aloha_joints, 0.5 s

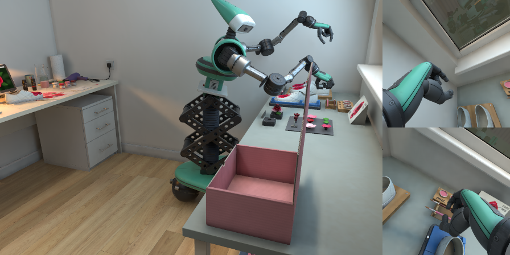R joints 71 22 -55 89 23 -82 69, 667 -52 88, 15 17 -97, 95 -28 10, 7, tips 17 30 106, 18 61 107, 6 44 74, -10 40 66, -21 39 60. L joints 99 25 -48 82 38 -86 37, 699 126 365, 35 0 -94, -94 1 -35, 13, tips 15 -27 124, 15 -67 125, 6 -43 74, -10 -40 66, -21 -39 60. Torso joints 165. Base. Camera 51 -1978 519, -10 94 -34, 99 10 -2
[1.734, 0.439, -0.841, 1.428, 0.660, -1.499, 0.641, 0.14, 0.015, -0.027, 0.124, 0.015, -0.067, 0.125, 0.006, -0.043, 0.074, -0.010, -0.040, 0.066, -0.021, -0.039, 0.060, 1.239, 0.376, -0.956, 1.554, 0.395, -1.424, 1.208, 0.07, 0.017, 0.030, 0.106, 0.018, 0.061, 0.107, 0.006, 0.044, 0.074, -0.010, 0.040, 0.066, -0.021, 0.039, 0.060, 0.165, 0.000, 0.000, 0.000]

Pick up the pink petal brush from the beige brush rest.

[1.734, 0.440, -0.840, 1.429, 0.660, -1.498, 0.641, 0.14, 0.015, -0.027, 0.124, 0.015, -0.067, 0.126, 0.006, -0.044, 0.073, -0.010, -0.040, 0.066, -0.022, -0.039, 0.059, 1.221, 0.348, -0.971, 1.428, 0.352, -1.294, 1.188, 0.07, 0.017, 0.032, 0.106, 0.018, 0.063, 0.107, 0.007, 0.044, 0.074, -0.010, 0.041, 0.066, -0.021, 0.039, 0.060, 0.165, 0.000, 0.000, 0.000]
